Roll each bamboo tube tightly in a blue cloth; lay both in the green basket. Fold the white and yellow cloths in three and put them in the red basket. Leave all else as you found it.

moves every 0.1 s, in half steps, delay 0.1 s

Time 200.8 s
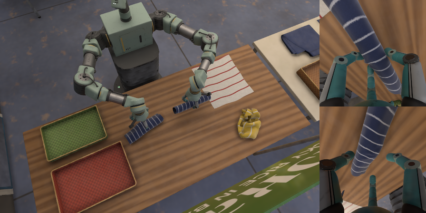C568 R473774335503600498450503587081t500444646i538522647m462522647e406699359 L551773365502600495543494410045t500539648i520482645m481482644e572713435

R501522492483490491500
R503524493483490491500
R503524493483492491500
R503526493483492491500
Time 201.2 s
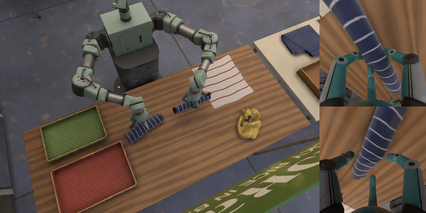C568 R474778334508599490446513583081t500444646i538522647m462522647e403702358 L551772365502600495543494410045t500539648i520482645m481482644e572713435

R503526494485492491500
R503528494487492491500
R503530494
R503534493
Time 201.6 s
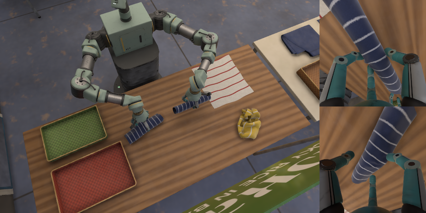C568 R475783332513597482443522579081t500444646i538522647m462522647e400705358 L551773365502600495543494410045t500539648i520482645m481482644e572713435

R503534493
R505538493e519524495
R505536495e519524495
R505534497
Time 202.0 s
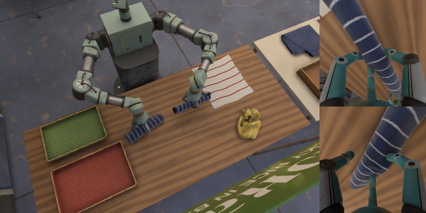C568 R475788331515597481443524578081t500444646i538522647m462522647e401709357 L551773365502600495543494410045t500539648i520482645m481482644e572713435

R503528496
R500524498
R500514498
hold
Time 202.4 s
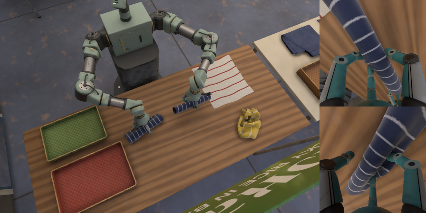C568 R476794330515597481443524578081t500444646i539523647m461522647e403712356 L551772365502600495543494410045t500539648i520482645m481482644e572713435

hold
hold
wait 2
Rt500512500
Rt500508502
